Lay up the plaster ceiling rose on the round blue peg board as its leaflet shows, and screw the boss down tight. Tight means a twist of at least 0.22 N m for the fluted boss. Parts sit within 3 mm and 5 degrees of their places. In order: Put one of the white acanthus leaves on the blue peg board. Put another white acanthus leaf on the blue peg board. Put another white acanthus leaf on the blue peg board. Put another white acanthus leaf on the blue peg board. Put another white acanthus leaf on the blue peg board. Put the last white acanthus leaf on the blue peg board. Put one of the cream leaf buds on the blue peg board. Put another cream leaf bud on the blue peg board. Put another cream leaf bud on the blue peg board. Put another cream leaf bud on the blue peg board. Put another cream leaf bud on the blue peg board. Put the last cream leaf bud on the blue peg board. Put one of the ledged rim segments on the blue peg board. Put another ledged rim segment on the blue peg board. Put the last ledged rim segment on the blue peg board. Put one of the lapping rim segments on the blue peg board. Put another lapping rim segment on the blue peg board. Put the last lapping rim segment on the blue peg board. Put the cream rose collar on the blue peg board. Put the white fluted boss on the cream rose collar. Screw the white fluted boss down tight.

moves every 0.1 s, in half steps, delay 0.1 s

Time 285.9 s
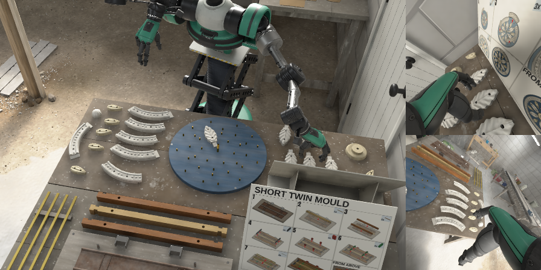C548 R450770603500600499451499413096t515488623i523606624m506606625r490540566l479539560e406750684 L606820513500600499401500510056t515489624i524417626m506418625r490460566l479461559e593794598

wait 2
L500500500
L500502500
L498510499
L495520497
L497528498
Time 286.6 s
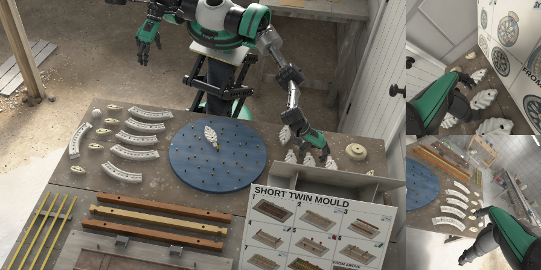C548 R450770603500600499451499413096t515488623i523606624m506606625r490540566l479539560e406750684 L606821512500600499401500510056t515489624i524417626m506418625r490460566l479461559e593794597

L498532499t500497500i499502500m500503500
L500528500t500495500i499505500m500505500
L499522502m500505500
Lt499495500i500505500m500505500
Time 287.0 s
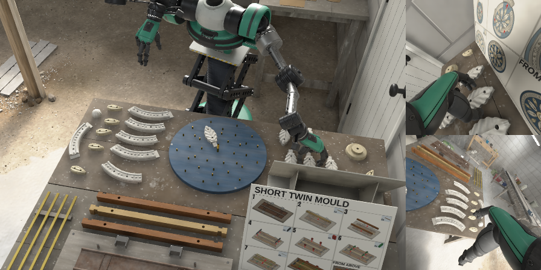C548 R450770603500600499451500413096t515488623i523606624m506606625r490540566l479539560e406750684 L605827512500600499401500510052t516487624i523419626m506420625r490460566l479461559e592797598

Lt499496500i500505500m500505500
Lt500496500i500506500m500502500
L500500500t500499500i500501500
Lt501492499i500503499m500503499r500500499l500500499
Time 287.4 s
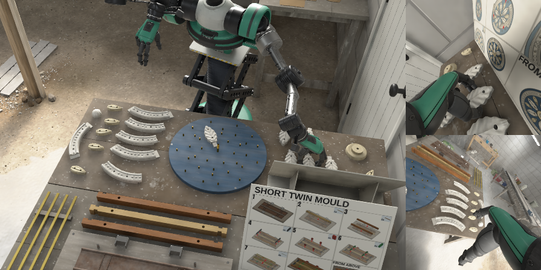C548 R450770603500600499451500413096t515488623i523606624m506606625r490540566l479539560e406750684 L605828512500600499401500510044t515484625i524425626m506424626r490460566l479461559e593797598

L500488500t501485498i500506499m500507498r500500497l501500497
L500466500t502482497i499508499m500508498
L489440502500506500500t501483497r500500497l501499497
L472418505500512500500t501482496i499510498m499510497r500500497l501499497
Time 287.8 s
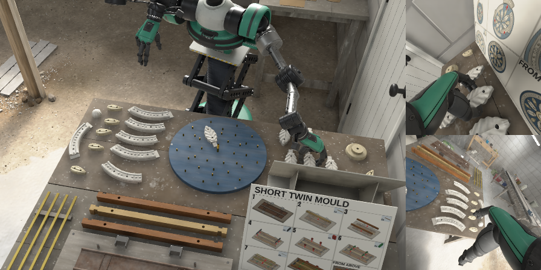C548 R450770603500600499451500413096t515488623i523606624m506606625r490540566l479539560e406750684 L605824512500600499401500511042t515482624i524425626m507425625r490460563l479461557e592796598

L445416508500524500500r500500497e505478496
L417432512500536500500r500500497l500500498
L395460516501546498500
L384482518502552501500t501482497m500509498r500499497l500499498
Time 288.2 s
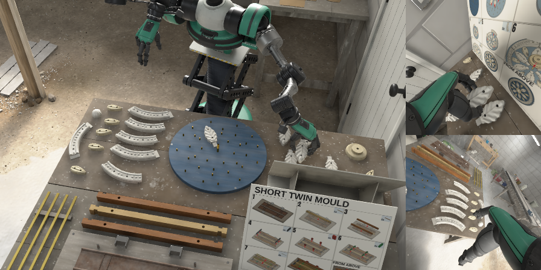C548 R450770603500600499451500413096t515488623i523606624m506606625r490540566l479539560e406751684 L593809514500600499404500529042t515483624i524425625m506426625r490460560l479460554e593793597

L380496517502554501500
L380500517502554501500
L378502519502554501500r500499499l500499499
L378500519502552501500e481510496
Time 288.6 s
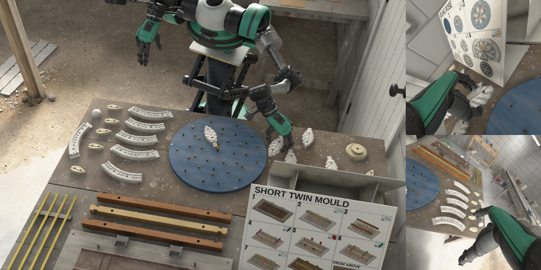C548 R450770603500600499451500413096t515488623i523606624m506606625r490540566l479539560e406751684 L569808518500600499422501562042t515483624i524425625m506426625r490459558l479459552e592797598

L380500517500552500500
L380498517499554502500r499499499
L381500519500554503500
L381500519502554501500
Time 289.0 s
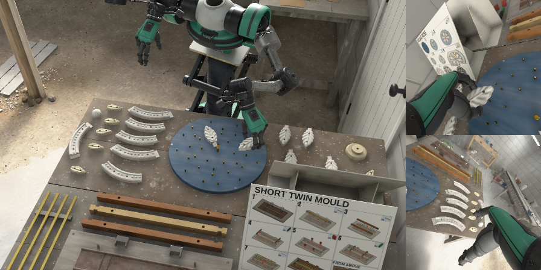C548 R450770603500600499451500413096t515488623i523606624m506606625r490540566l479539560e407750684 L542808522500600499453501589042t515483624i524426625m506426625r490458557l479459551e585800596

L381498519500552500500
L380498517499552502500
L381502519499552502500e455500490
L381504519500552503500e455498490
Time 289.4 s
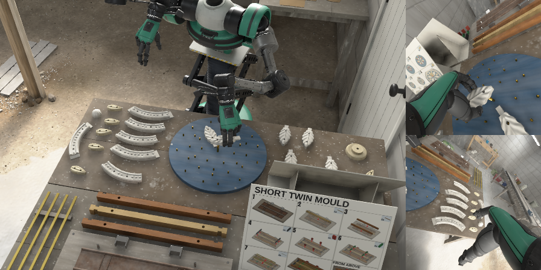C548 R450770603500600499451500413096t515488623i523606624m506606625r490540566l479539560e407750684 L517808526500600500488501599042t515483624i524426625m506426625r490458556l478458551e576801594

L392514517500548500500
L406532514499542502500
L434542510499530502500
L469540505
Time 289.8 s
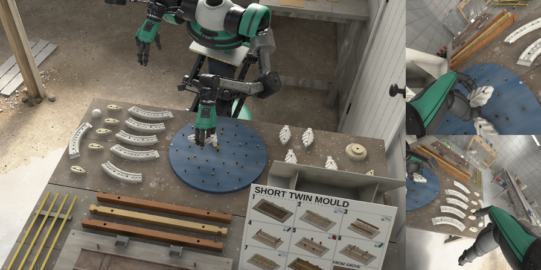C548 R450770603500600499451500413096t515488623i523606624m506606625r490540566l479539560e406751684 L500813529500600499516501599042t515483624i524426625m506426625r490458556l478458551e569801594

L494528501502504501500
L503516500
L501506498499500502500
L500500500
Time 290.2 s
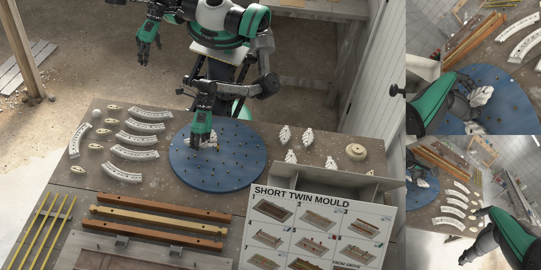C548 R450770603500600499451499413096t515488623i523606624m506606625r490540566l479539560e406751684 L497818529500600500520500598042t515483624i524426625m506426625r490458556l478458551e568804595

hold
hold
hold
L499506502
L499514502500500497500
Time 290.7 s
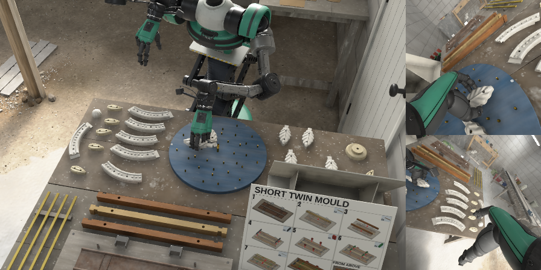C548 R450770603500600499451500413096t515488623i523606624m506606625r490540566l479539560e406751684 L497818529499600499520501598042t515483624i524426625m506426625r490458556l478458551e569805595

L500518500
L503518500
L503518500
L502518501
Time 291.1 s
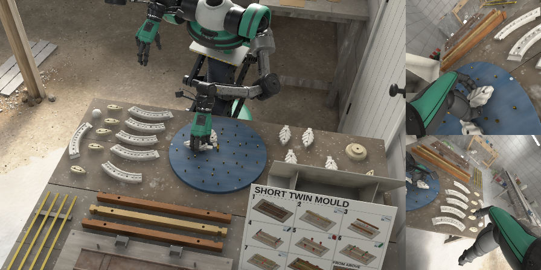C548 R450770603500600499451500413096t515488623i523606624m506606625r490540566l479539560e406751684 L497822529501600499520501598042t515483624i524426625m506426625r490458556l478458551e569806595

L499512502
hold
hold
hold
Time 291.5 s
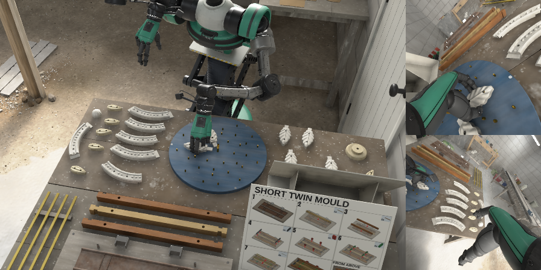C548 R450770603500600499451500413096t515488623i523606624m506606625r490540566l479539560e406751684 L497824529501600499520501598042t515483624i524426625m506426625r490458556l478458551e569807596

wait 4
Lt500490499i499505499m500504499
Lt500501500i500501500m500501500
Li500499500m500499500
L502496501t500501500i500498500m500498500
L502494501t500501500i500497500m500498500
L500488500t500502500i500497500m500497500
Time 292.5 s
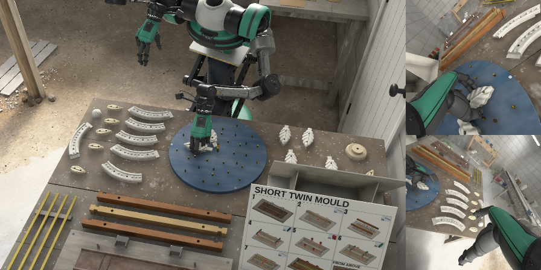C548 R450770603500600499451500413096t515488623i523606624m506606625r490540566l479539560e406751684 L497823529501600499520501598046t515485624i524423625m506424625r490458556l478458551e569807596

L499478502t500503500i500497500m500497500
L502464504500502500500t500502500m500497500r500501502l500501502
L518448520500514500500t500503500i500496500m500496500r500501504l500501503
L537440541500528500500t500502500
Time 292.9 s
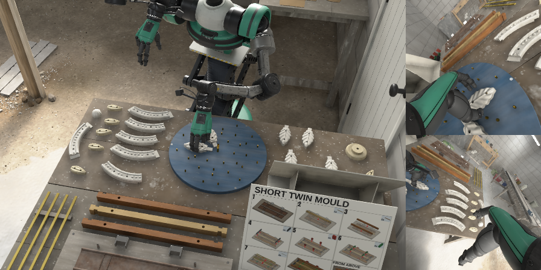C548 R450771603500600499451500413096t515488623i523606624m506606625r490540566l479539560e406751684 L498817530501600499523501597053t515488624i524420625m506420625r490459559l478459553e570805595

L556448562500542500500r500501506l501501505
L569462576502550501500m500499500e600496525
L574476582502554501500r500500505l500500503
L575482585503556500500r500500502l500500502
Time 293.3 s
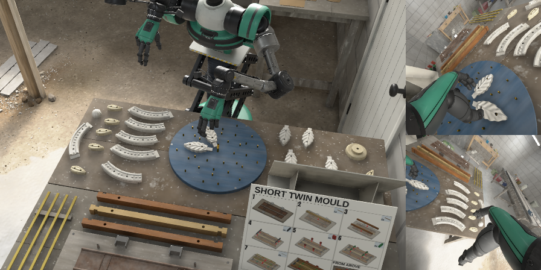C548 R450770603500600499451500413096t515488623i523606624m506606625r490540566l479539560e406750684 L511808544500600498552502585057t515489624i524417625m506417625r490460565l479460558e589804599

L576490586503558500500
L576492586504558501500
L577494584504556501500l500501501
L573494584504554501500e589472568
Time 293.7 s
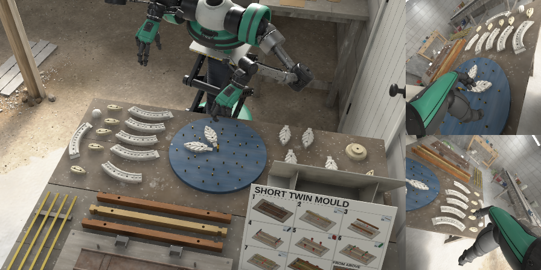C548 R450771603500600499451500413096t515488623i523606624m506606625r490540566l479539560e406750684 L524807559500600498578501562057t515489624i524417625m506417625r490460566l479460559e605802607

L569496583503554500500e558506563
L569498583503556500500e527546556
L572498581503556500500e506566551
L576500583503558500500
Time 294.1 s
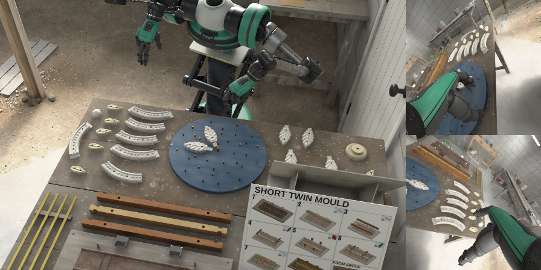C548 R450770603500600499451500413096t515488623i523606624m506606625r490540566l479539560e406750684 L538806575499600498596501530057t515490624i524417625m506417625r490460566l478461560e618803620

L576500586503558500500e508542547
L576500586504558498500e523516551
L571500580502554497500e530498551
L563498570501548498500e528492547
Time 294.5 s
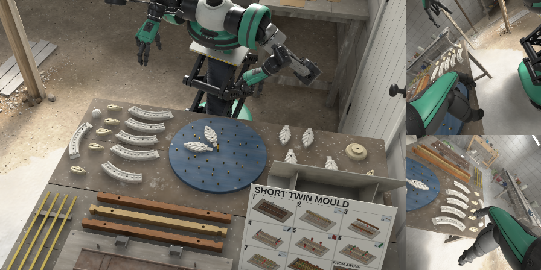C548 R450770603500600499451500413096t515488623i523606624m506606625r490540566l479539560e406751684 L554806592499600499600501491057t515490624i524417625m506417625r490460566l478461560e619813630

L548500554504536498500e523488536
L531500536504524498500e519486526
L516500519e514486518
L507500507501506498500e508492506
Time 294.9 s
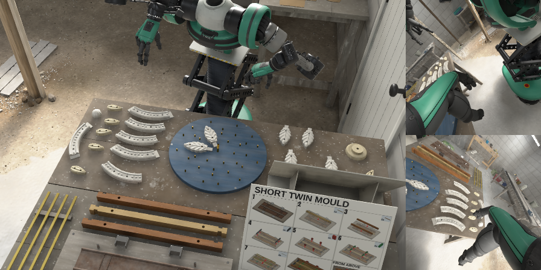C548 R450770603500600499451499413096t515488623i523606624m506606625r490540566l479539560e407750684 L562806601500600500595500469057t515490624i524417625m506417625r490460566l478461560e624812638

hold
hold
hold
B501501500
B505505501
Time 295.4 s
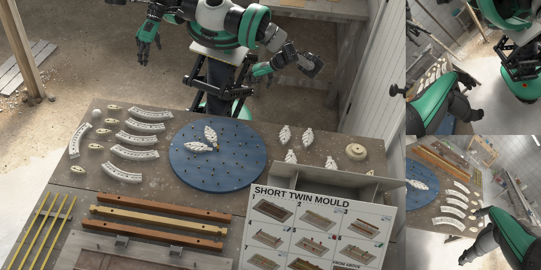C548 R450770603500600499451500413096t515488623i523606624m506606625r490540566l479539560e406751684 L563806602500600500595500467057t515490624i524417625m506417625r490460566l478461560e625811639

B512511503
B520518504
B527525506
B532531507
